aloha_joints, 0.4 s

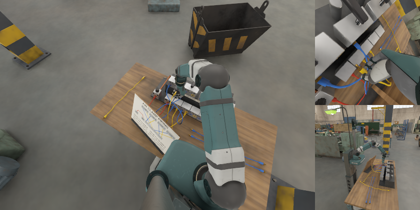R joints -40 59 80 54 128, 476 368 1030, -16 49 -86, -6 -87 -48, 8, tips 15 34 124, 22 59 125, 4 56 125. Torso joints 880. Base. Head 34 63. Camera -8 209 1811, 38 25 -89, 55 -83 0
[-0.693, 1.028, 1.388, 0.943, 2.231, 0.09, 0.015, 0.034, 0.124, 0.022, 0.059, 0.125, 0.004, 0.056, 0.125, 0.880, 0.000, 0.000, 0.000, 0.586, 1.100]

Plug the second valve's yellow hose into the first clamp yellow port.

[-0.677, 1.153, 1.220, 0.972, 2.225, 0.00, 0.018, 0.058, 0.115, 0.020, 0.043, 0.119, 0.004, 0.048, 0.122, 0.880, 0.000, 0.000, -0.001, 0.585, 1.100]
